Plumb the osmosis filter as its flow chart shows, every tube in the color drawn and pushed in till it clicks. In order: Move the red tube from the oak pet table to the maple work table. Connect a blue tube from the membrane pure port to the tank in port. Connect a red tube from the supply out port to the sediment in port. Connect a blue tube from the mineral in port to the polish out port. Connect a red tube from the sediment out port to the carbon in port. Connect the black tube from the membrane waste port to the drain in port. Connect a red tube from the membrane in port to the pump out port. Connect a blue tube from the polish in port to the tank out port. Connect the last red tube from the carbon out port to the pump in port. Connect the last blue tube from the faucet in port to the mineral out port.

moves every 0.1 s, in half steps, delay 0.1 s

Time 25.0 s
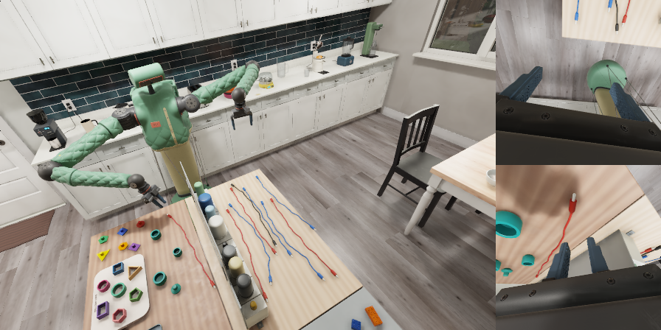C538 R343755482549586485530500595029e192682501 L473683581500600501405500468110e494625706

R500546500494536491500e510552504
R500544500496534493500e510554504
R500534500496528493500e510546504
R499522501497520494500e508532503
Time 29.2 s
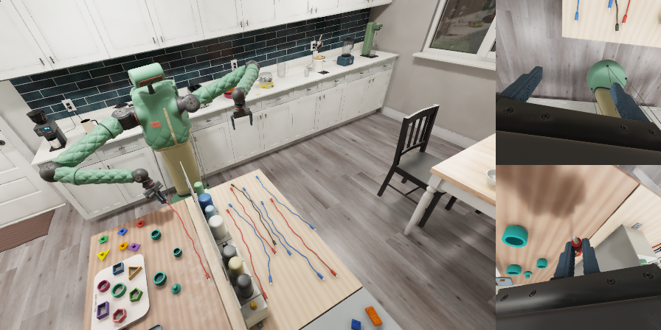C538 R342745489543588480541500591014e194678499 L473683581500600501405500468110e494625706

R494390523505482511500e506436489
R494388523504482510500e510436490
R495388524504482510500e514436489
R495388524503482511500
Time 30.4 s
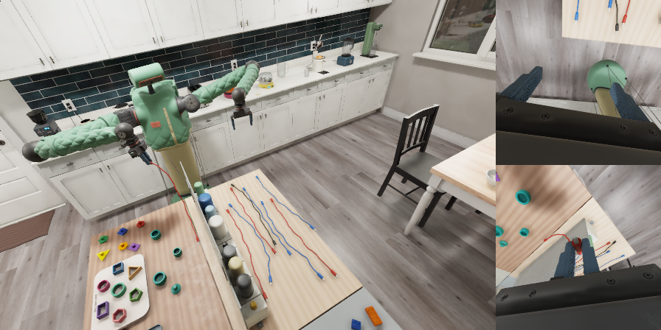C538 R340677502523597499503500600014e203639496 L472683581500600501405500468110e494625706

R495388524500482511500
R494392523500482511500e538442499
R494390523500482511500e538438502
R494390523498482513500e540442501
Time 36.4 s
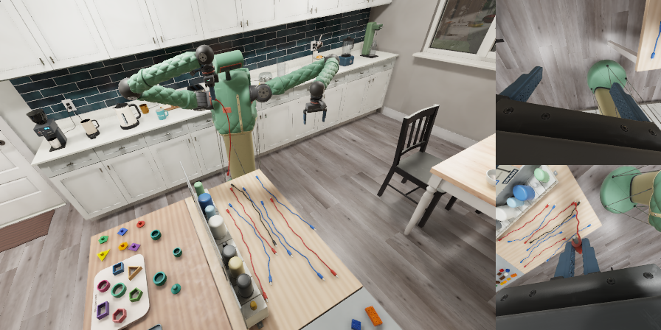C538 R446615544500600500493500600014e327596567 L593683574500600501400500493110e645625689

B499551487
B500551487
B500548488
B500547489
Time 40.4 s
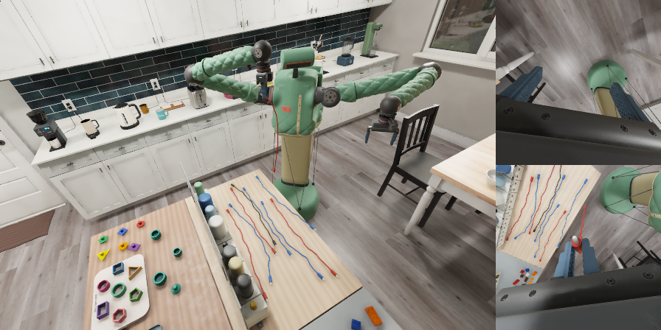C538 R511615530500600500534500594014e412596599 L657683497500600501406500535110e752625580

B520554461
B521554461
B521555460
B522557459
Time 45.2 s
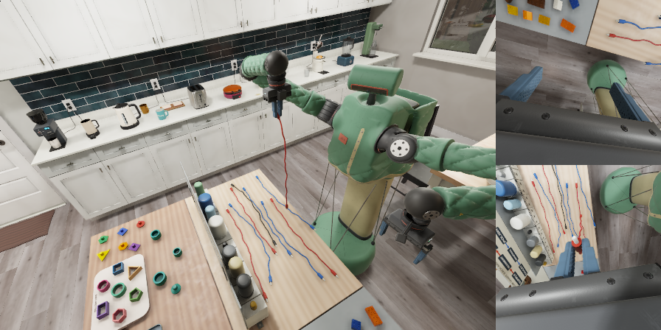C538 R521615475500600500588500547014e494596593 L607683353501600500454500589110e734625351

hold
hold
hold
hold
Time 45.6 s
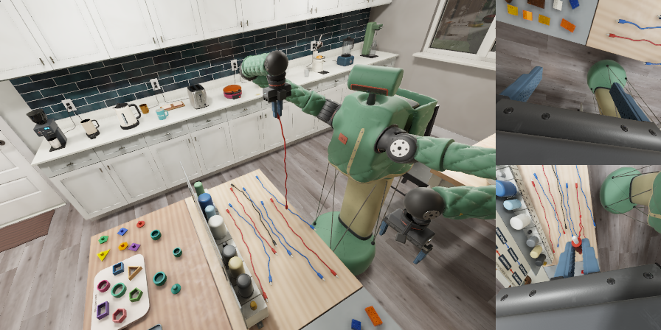C538 R521615475500600500588500547014e494596593 L607683353501600500454500589110e734625351

hold
hold
hold
hold
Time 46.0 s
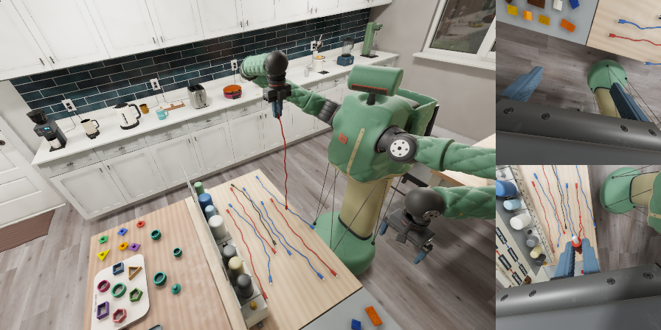C538 R521615475500600500588500547014e494596593 L607683353501600500454500589110e734625351

hold
hold
hold
hold
hold
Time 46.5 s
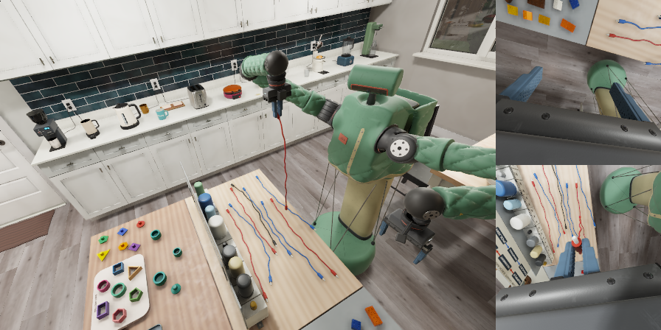C538 R521615475500600500588500547014e494596593 L607683353501600500454500589110e734625351

hold
R501498501
R501504496
R503510486
R503520469500502500500
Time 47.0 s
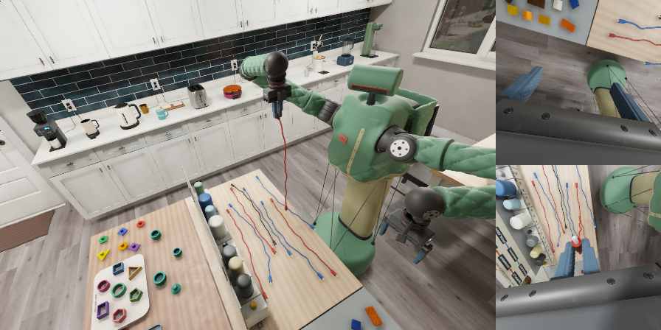C538 R521616473500600500588500547014e493596591 L607683353501600500454500589110e734625351

R505528453
R507538435
R508544428497502500500e489506428
R507550429497504500500e490508429
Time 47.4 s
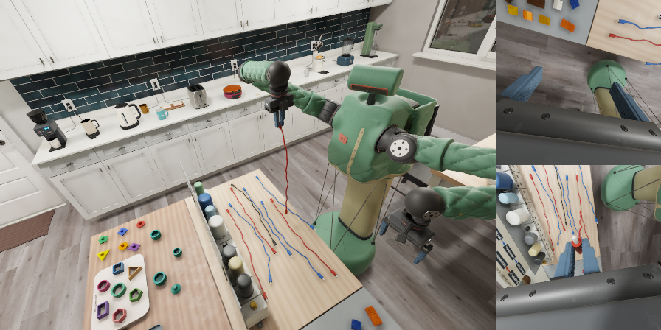C538 R522624460500600501589500546014e491597580 L607683353501600500454500589110e734625351

R508548436496504499500e488514436
R509550449493502498500e485526447
R508550462490500496500e482532464
R503550483490500496500e482536487
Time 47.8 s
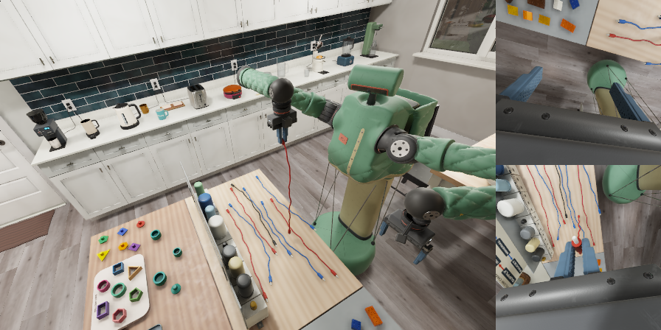C538 R523636447502600496590500544014e489600571 L607683353501600500454500589110e734625351

R500550503490500496500e480540502
R492548530496500499500e483536522
R486538546500500500500e487530532
R489520538e494516520
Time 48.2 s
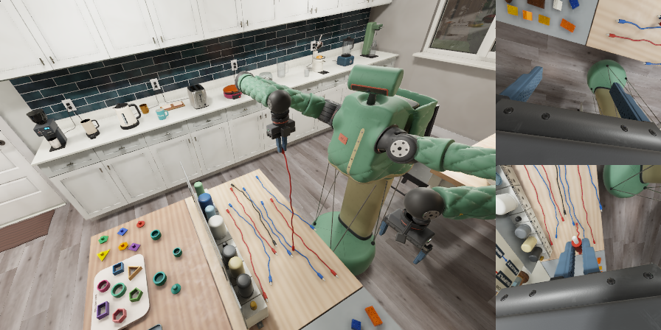C538 R522645452503600493590500544014e486607577 L607683353501600500454500589110e734625351

R497506517501500501500e497508500
hold
hold
hold
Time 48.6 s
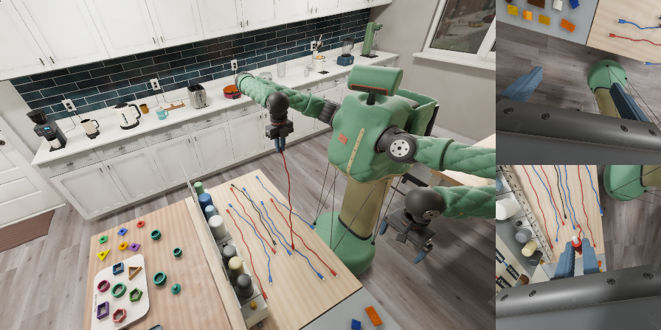C538 R521647453502600494590500544014e486607578 L607683353501600500454500589110e734625352

hold
R498498507
R496498507
hold
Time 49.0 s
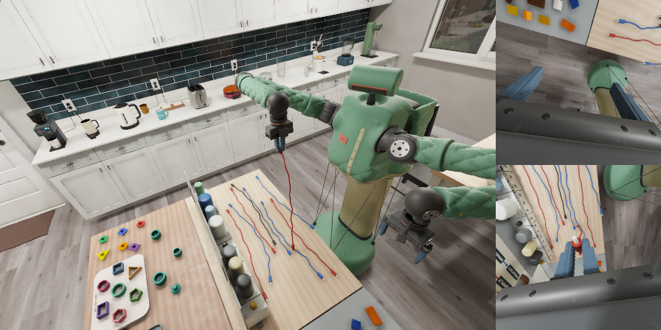C538 R520647454503600494590500544014e486607578 L607683353501600500454500589110e734625351

R500496503
hold
hold
hold
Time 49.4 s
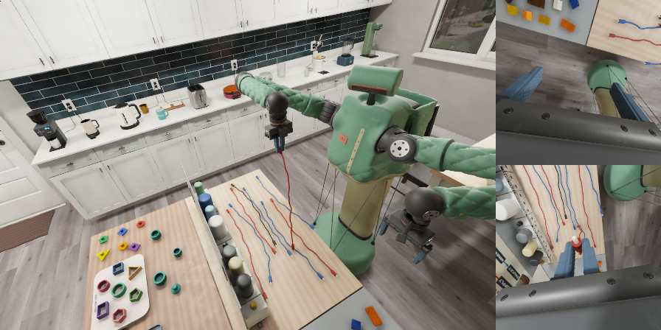C538 R520647454503600494590500544014e486607578 L607683353501600500454500589110e734625351

hold
R485514545504500501500
R470532584508500503500
R463544603508500503500e496534579
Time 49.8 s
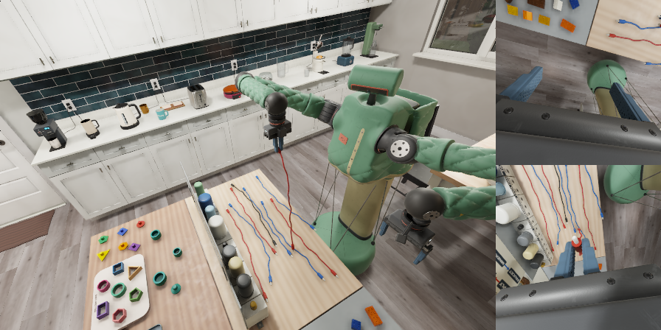C538 R517650462501600497590500544014e486610586 L607683353501600500454500589110e734625351

R464548601506500503500e499536582
R466554597e500544583
R466560591e501552585
R469562586e506554584
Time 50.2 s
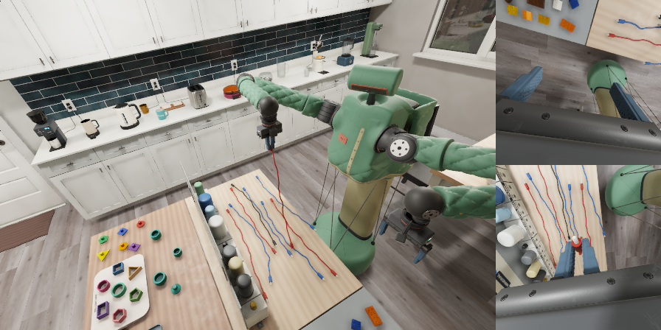C538 R510662482500600499590500544014e486619605 L607683354501600500454500589110e734625351

R469566586499500499500e510560585
R469570583496500499500e514564589
R469572583493500496500e521566594
R472576580490500496500
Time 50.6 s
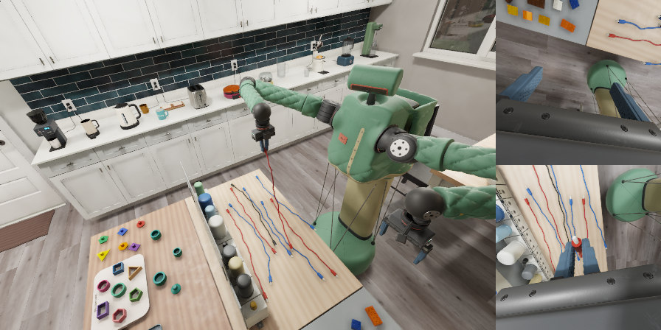C538 R503677499502600497590500544014e490632626 L607683353500600500454500589110e734625351

R473574576487500496500
R473578573486500494500
R470580570487500493500
R472582566487500493500e545558576
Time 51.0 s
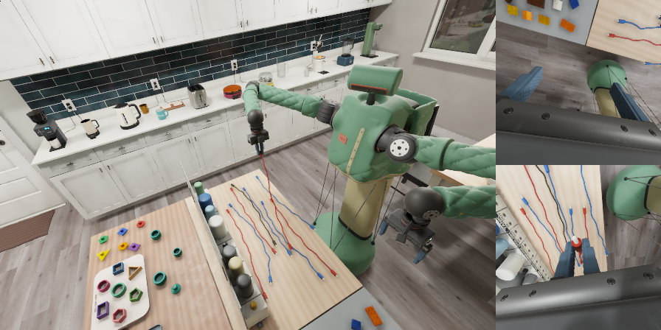C538 R497694513506599488590500544014e499646646 L607683353500600500454500589110e734625351

R472586566486500494500e552550577
R472586566486500494500
R472584563486500494500
R471586562486502494500
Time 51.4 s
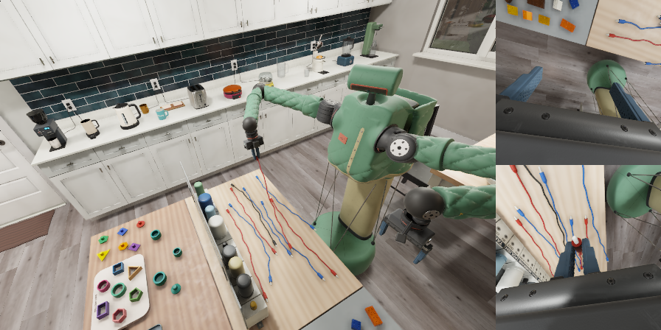C538 R490715528512597477590500544014e511657663 L607683353501600500454500589110e734625351

R472586560486500494500
R474588559489500494500
R475590558489500494500
R476594553487500496500
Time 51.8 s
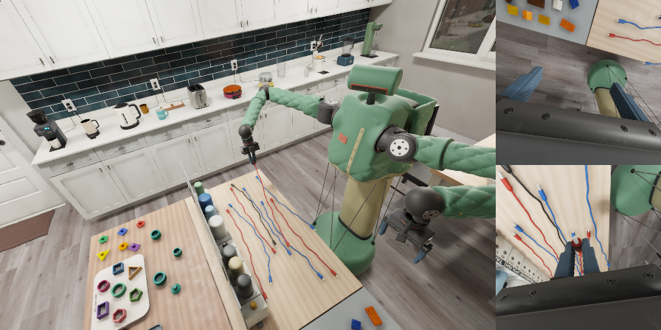C538 R485731539516594469590500545014e521663673 L607683353501600500454500589110e734626351

R477594548487500496500
R481596544489500494500
R482600539489500494500e504512504
R484598538490502496500e500510500
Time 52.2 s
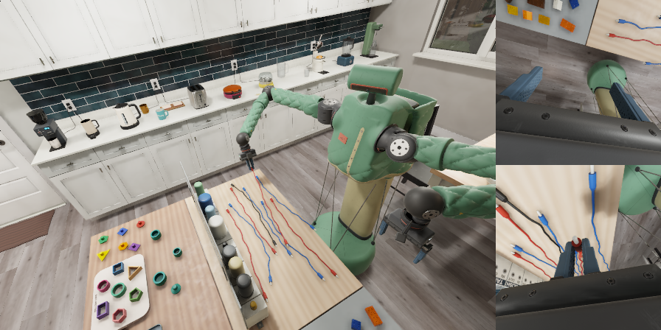C538 R480755549520589460590500545014e526667677 L607683354501600500454500589110e734626351

R482592536490502496500e497514497
R485588534490500496500e490514493
R488576525492500497500
R491556517493500498500
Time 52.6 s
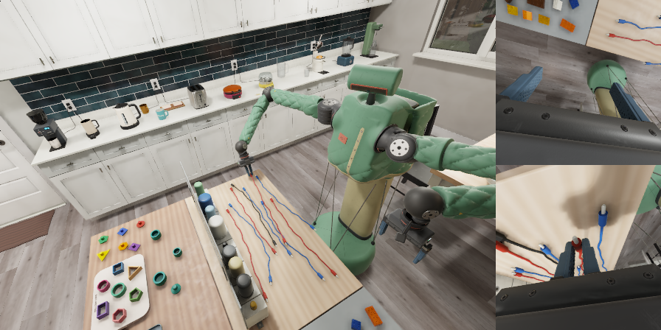C538 R477773555523586454590500544014e525670676 L607683354501600500454500589110e734626351

R493540510
R496524504497500500500
R499512501499500499515
R501504501
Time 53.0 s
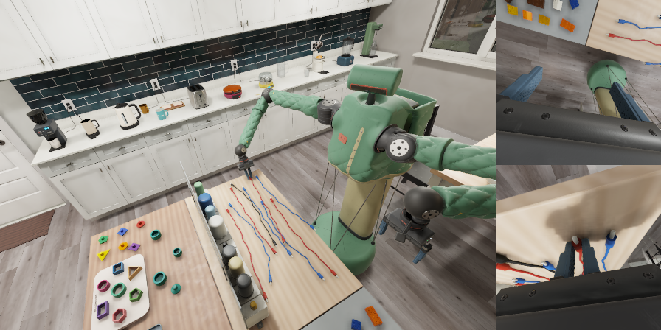C538 R475778556523585453590500544014e524671675 L607683354501600500454500589110e734626351

hold
hold
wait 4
R503496497
hold
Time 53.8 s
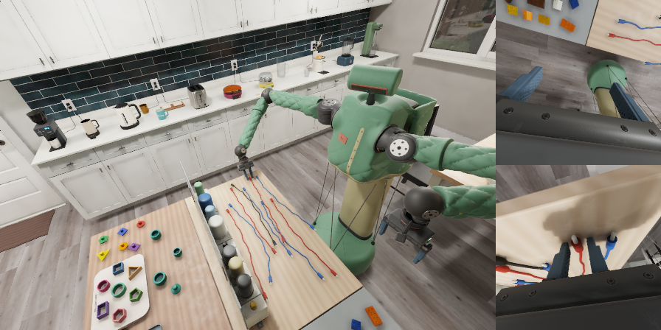C538 R476778556524585453590500544029e524671675 L607683354501600500454500589110e734626351

R503498497
hold
hold
R501496501 L503498500500500500460
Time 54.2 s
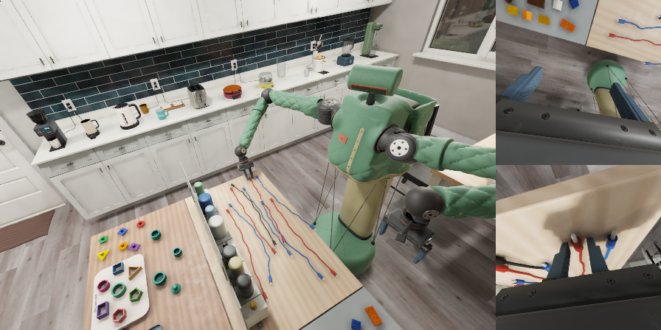C538 R476778555524585453590500544029e524671674 L607683354501600500454500589110e734626351

R501490501503500503500 L503498500500500500460
R501484501508498506500 L504498501500500500460
R501474499517496509500 L504498501500500500460
R497464494522494512500 L503498500500500500460
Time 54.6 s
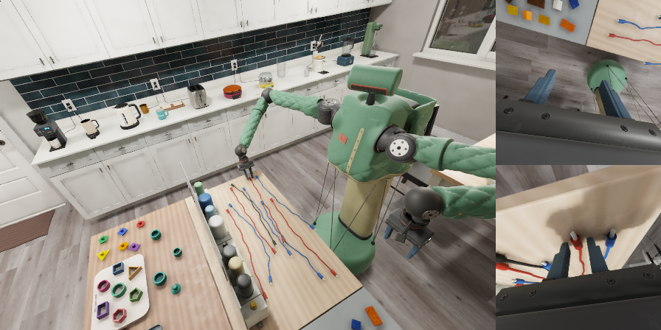C538 R476777556522587456589500545029e524670674 L607683354501600500454500589062e734626351

R489460480527492513500 L503498500500500500477
R479462464528492515500
R468466444527492516500
R459470431525494515500e417488417
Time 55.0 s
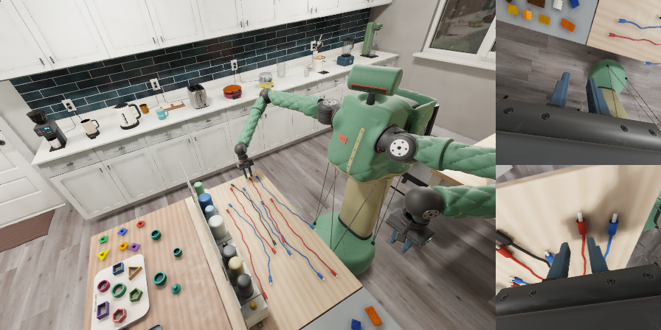C538 R471768549513596477586500550029e515669667 L607683354501600500454500589028e733626351

R453472420525494515500
R453474417524494516500
R456484417524492516500
R456490417524492516500
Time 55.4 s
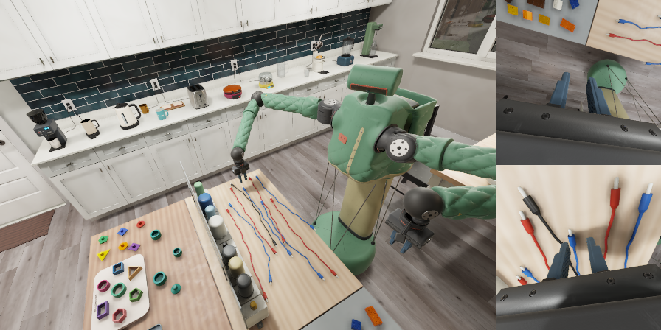C538 R462764534505600493584500554029e498667647 L607683353501600500454500589028e733626351

R458498419524494516500
R456502417522494517500e432492372
R456504414522494517500e437492366
R456504414522492517500e444494362
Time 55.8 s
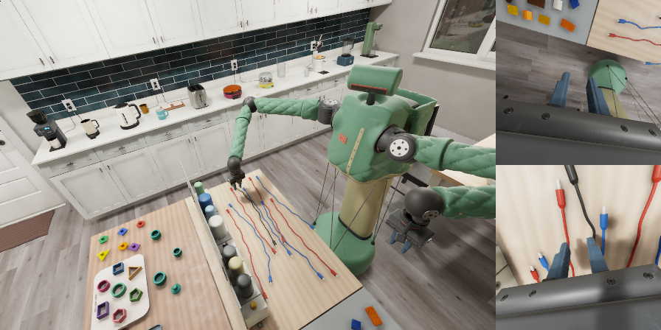C538 R453764516493599510582500558029e484665622 L607683353501600500454500589028e734625351

R460504422522492517500
R462504429518494516500
R471500447514496512500
R484500469508498509500
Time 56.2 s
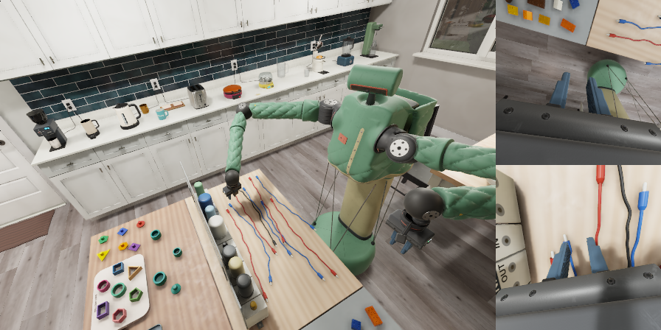C538 R444766498481595525579499562029e477664599 L607683353501600500454500589028e734625351

R492498486
hold
hold
hold
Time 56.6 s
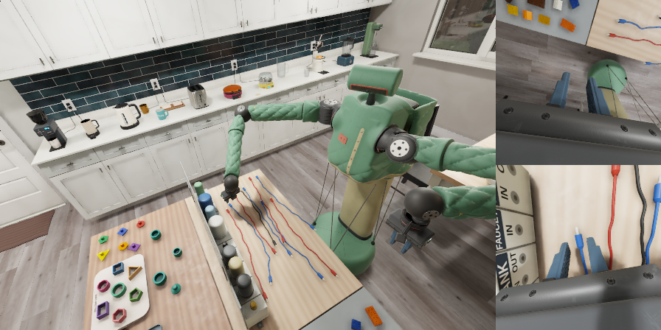C538 R443766496479594526578500562029e476664596 L607683353501600500454500589028e734625352

hold
hold
R501498504 L503496503
R500498506 L504494504
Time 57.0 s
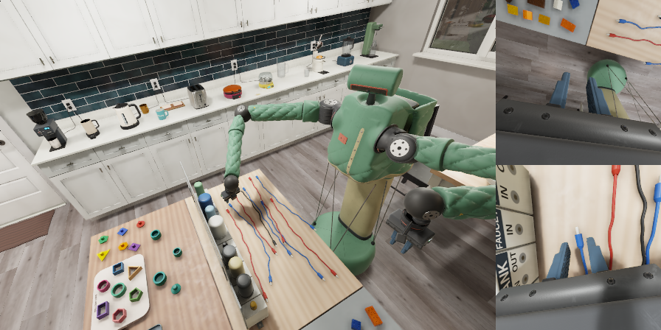C538 R443766496479594526578500562029e476665596 L607683353501600500453500589028e734625352

hold
L504496504
hold
hold
hold
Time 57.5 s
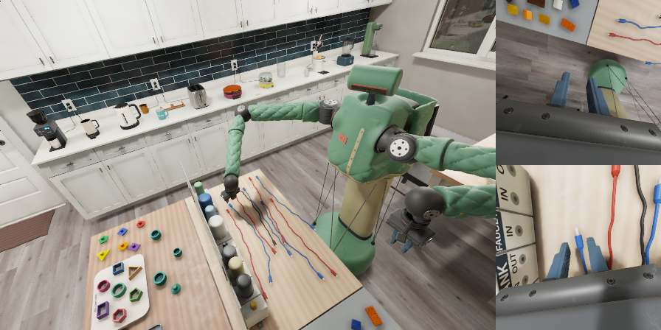C538 R443766496479594526578500562029e476665596 L608683353501600500453500589028e734625352

L499498501499500501500
L494500497499502504500
L490504493497502508500
L485508487496502510500
R501498501 L478508483496504513500
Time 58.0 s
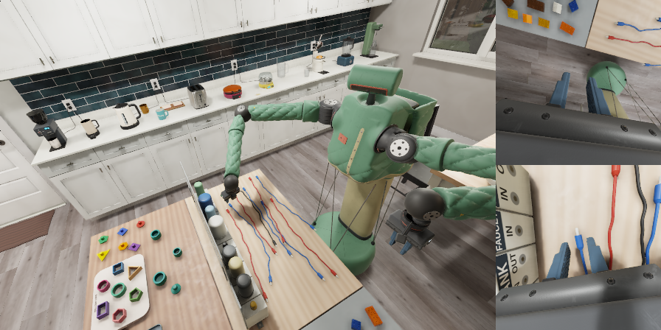C538 R443766496479594526578500562029e476665596 L606684352497600499454500589028e734626351

L471510478493506515500
L465512475491506520500
L459514472490506521500
L455514468488508522500e486550477
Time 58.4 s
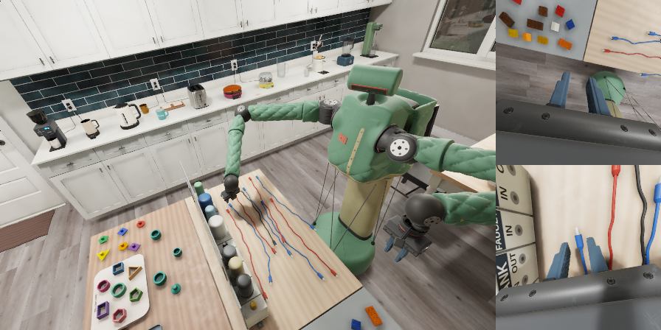C538 R443766496479594526578500562029e476665596 L599687346485599495458499591028e734630350

L451514467488510525500e486556477
L445514464485512528500e483560477
L440512461482514531500e481560477
L433510462480516531500e478564474
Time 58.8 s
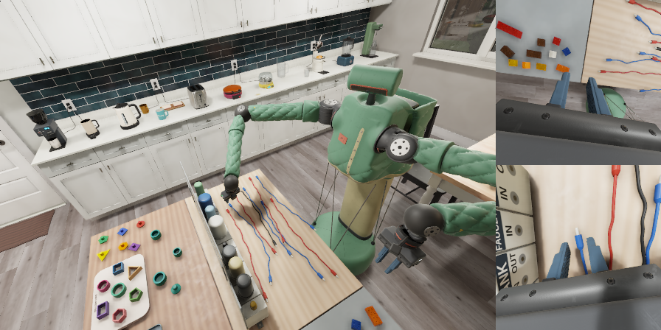C538 R443766496479594526578500562029e476665596 L588691338467594487465500594028e733638347

L429506463477518534500e475570474
L424506465475520535500
L421500468473522535500
L417498475471524536500e464570474
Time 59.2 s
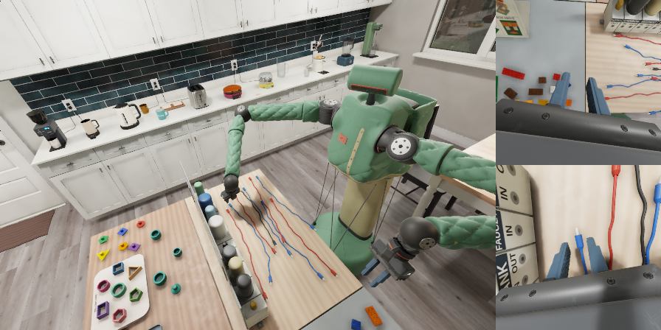C538 R443766496479594526578500562029e476665596 L570693329441578479479510597028e729648344

L414492483468526536500e461576474
L414488491465528536500e459572475
L414486503464530538500
Re496504490 L411482514460534539500e449574476
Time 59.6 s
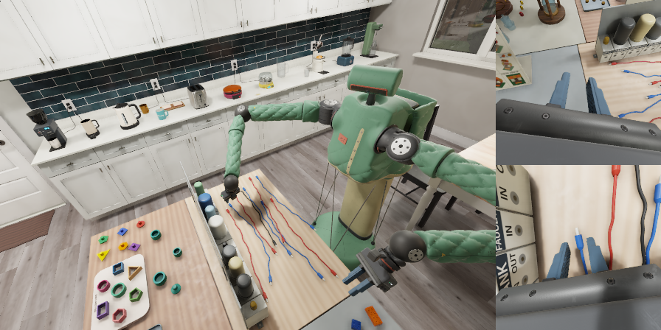C538 R443766496479594526578500562029e476665596 L554692326422558477492527596028e723660340

Re496506490 L410480528455538540500e444572476
L414480544451540539500e440568478
L416480559447542537500e431568478
L421482568444540534500e430564479
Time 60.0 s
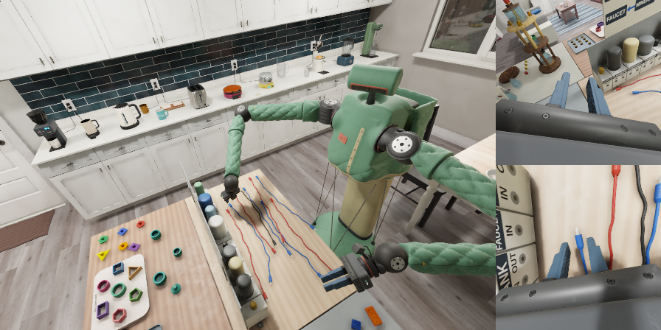C538 R443766496479594526578500562029e476665597 L535689332405528488506556582028e713672336

L434486572443538530500e432552482
Re497498483 L441492580442538529500e431546483
L448496587440538527500
L453504595442538526500
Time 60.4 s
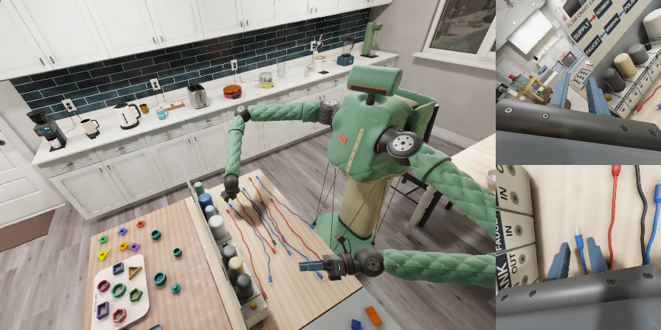C538 R442766496479594526578500562029e476664596 L521687347401506509510586550028e700681333

L457514603440540524500
L461524610437542524500e420528489
L468532611437544524500e421526490
L477544614439544520500e418524493
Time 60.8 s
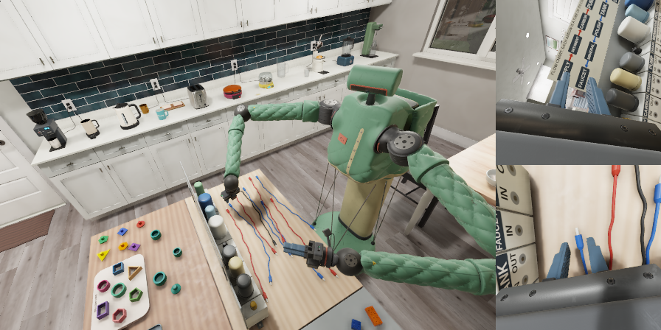C538 R443766496479594526578500562029e476664596 L511691369407499537501600505028e686686330

L482550611439546520500
L490562607437548519500
L494574603435550519500
L500580595436550517500
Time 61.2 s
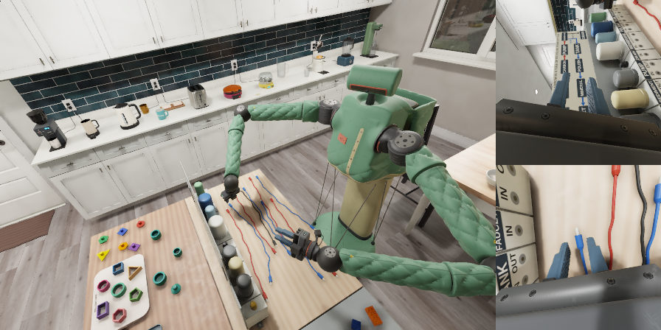C538 R443766496479594526578500562029e476664596 L508703391424509565481591464028e671688329

L504588585436550514500
L509590569439548512500
L509592555438550510500
L512592541439550509500
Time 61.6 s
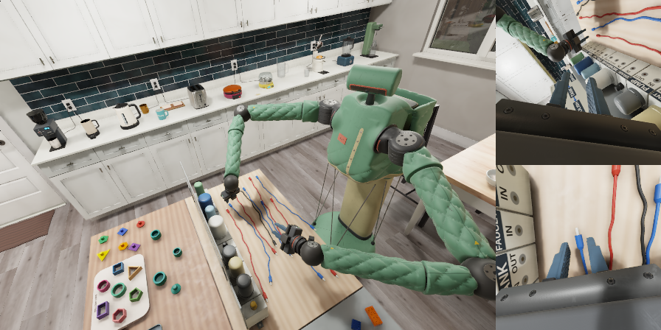C538 R443766496479594526578500562029e476664596 L508723407448536578454565440028e656687330

L512590527440548507500
L511586512441546505500
L510580499442544503500
L509576486443544502500
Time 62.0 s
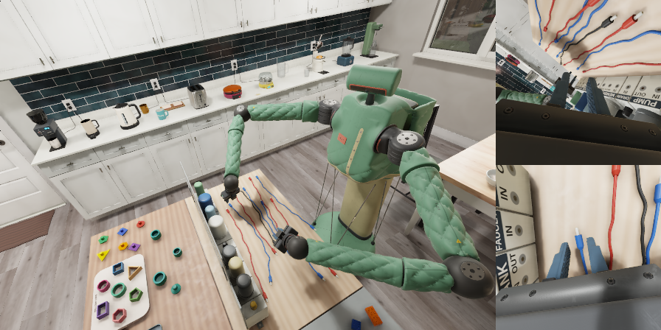C538 R443766496479594526578500562029e476664596 L510742412472566570429535439028e642684331

L506568475445540500500
L502556468446538499500e433492514
L499548459446536499500
L498540455449534496500
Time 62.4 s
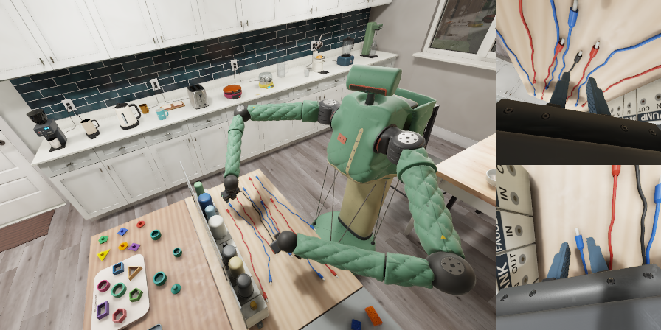C538 R443766496479594526578500562029e476664596 L511756406489589545413513453028e630681333

L494528453452532496500
L491520450455530496500
L491514450458526496500
L491506450459522495500
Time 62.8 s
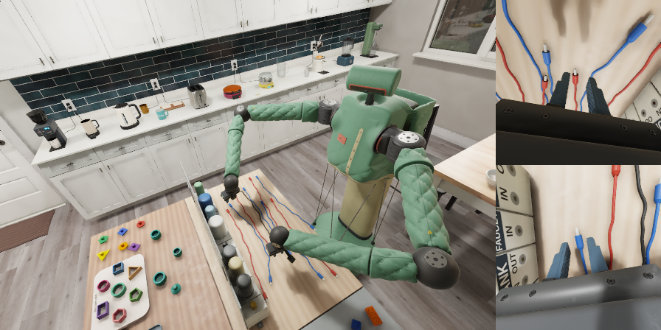C538 R442766496479594526578500562029e476664596 L509763394498599511404501474028e621676335

L489500455462520495500e454490516
L488494456466518497500e457492516
L489494460469516497500e460496516
L489490463472514497500e464496515
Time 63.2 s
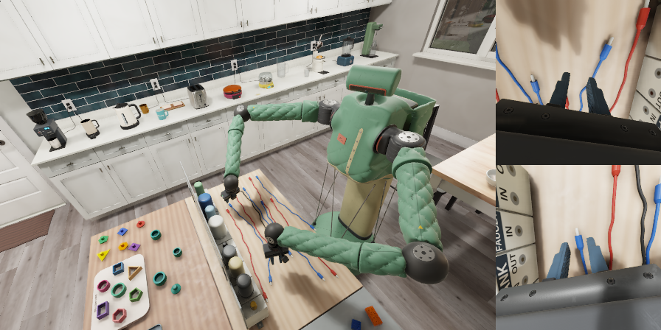C538 R442766496479594526578500562029e476664596 L506763385501599486401499487028e615672337

L491488470475512497500
L492488474479510498500
L493488479482508498500
L495488483487506498500
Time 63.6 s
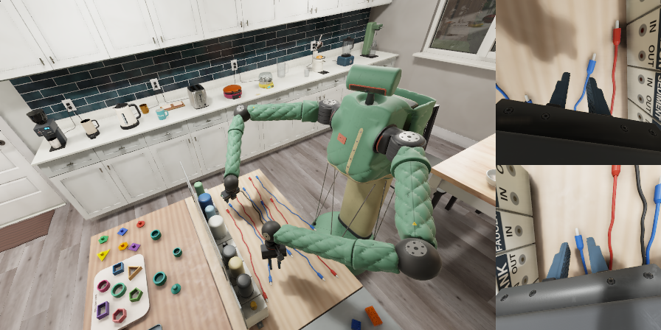C538 R442766496479594526578500562029e476663596 L504762379501596472400499494028e611670339

L496492490490504498500
L500494494
hold
hold
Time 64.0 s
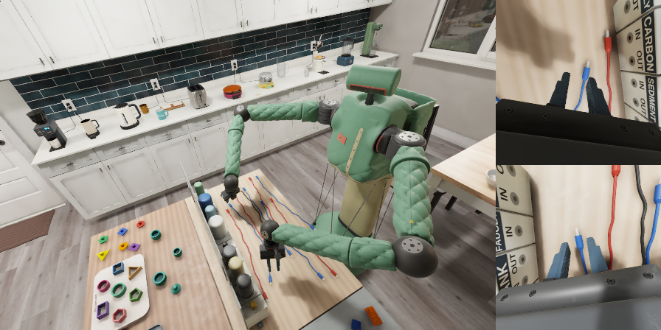C538 R442766496479594526578500562029e476663596 L503761377501594466400500497028e610668339

hold
R501506501 L497506500
R501518501501500501500 L493518498
R500534500 L486536494
R500540497 L482548490
